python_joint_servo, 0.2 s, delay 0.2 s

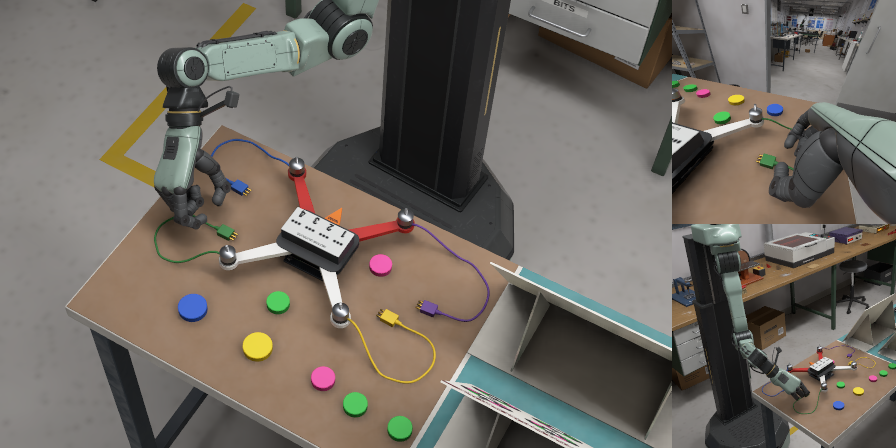R joints 21 15 96 37 -83 -8, 640 -32 38, -2 50 -87, 100 4 0, 15, tips 22 33 129, 23 80 130, 8 52 90, -13 48 80. Torso joints 672. Camera 1480 810 1650, -48 -33 -81, -57 82 0
arm.servo_j([0.362, 0.261, 1.673, 0.650, -1.447, -0.140])
arm.gripper.move(0.015)
arm.move_thumb(0.022, 0.033, 0.129)
arm.move_index(0.023, 0.080, 0.130)
arm.move_middle(0.008, 0.052, 0.090)
arm.move_ring(-0.013, 0.048, 0.080)
torso.move(0.672)

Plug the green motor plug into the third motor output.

arm.servo_j([0.362, 0.265, 1.682, 0.649, -1.458, -0.132])
arm.move_thumb(0.022, 0.032, 0.129)
arm.move_middle(0.008, 0.053, 0.090)
torso.move(0.664)
